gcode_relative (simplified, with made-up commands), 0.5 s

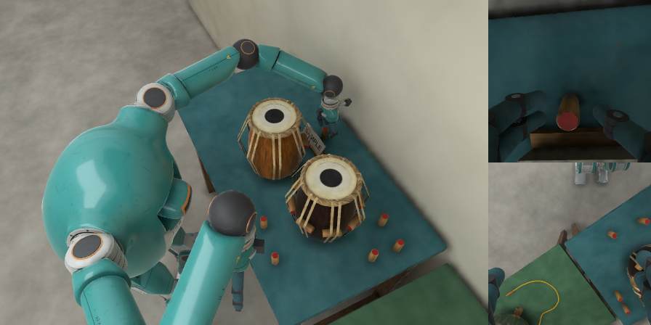R 381 -218 1173, 0 0 -100, 0 100 0, 126, tips 0 -75 146, 12 74 147, -12 74 147. L 582 472 814, 5 8 -100, 42 -91 -6, 46, tips 0 32 146, 12 -31 147, -12 -31 147. Base. Camera 469 -476 1919, -13 56 -81, 99 13 -7

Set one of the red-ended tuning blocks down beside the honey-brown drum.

T2 G91 G1 X-0.1 Y0.0 Z-1.3 A0.0 B0.0 C0.0 S17.8
T2 M100 (thumb) 0.0 -16.4 -1.7
T2 M100 (index) 0.0 14.3 -1.2
T2 M100 (middle) 0.0 14.3 -1.2
